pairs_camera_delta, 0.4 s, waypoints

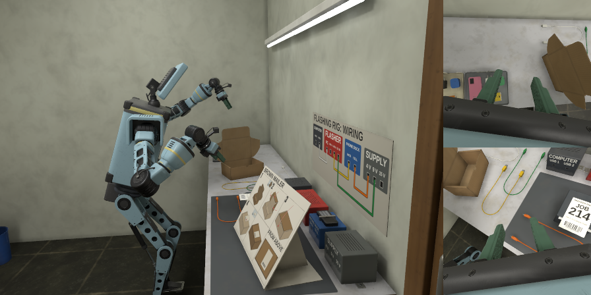R -12 53 1553, 53 56 64, 67 19 -72, 44. L 58 -295 2288, 53 84 9, -22 24 -95, 50. Base. Camera 647, -6 -97 -23

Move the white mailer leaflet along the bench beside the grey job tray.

R: position x=+0 y=+0 z=+0 | L: position x=+0 y=+0 z=+0 rotation rx=+0.0 ry=+0.1 rz=-0.1 | base forward=+29 left=-30 turn_left=-11.6
